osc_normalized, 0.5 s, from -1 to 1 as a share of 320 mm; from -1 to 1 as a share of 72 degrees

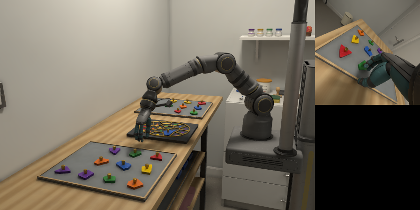R 476 369 65, 1 0 -100, 19 98 0, 33, tips 13 17 105, 20 62 105, 5 62 105. Base. Camera 29 1360 512, 35 -90 -28, -93 -36 -2

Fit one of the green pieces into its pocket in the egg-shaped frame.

[0.031, 0.117, -0.037, -0.006, 0.009, -0.081, 0.18, 0.000, 0.000, 0.000, 0.000, 0.000, 0.000, 0.000, 0.000, 0.000, 0.000, 0.000, 0.000]
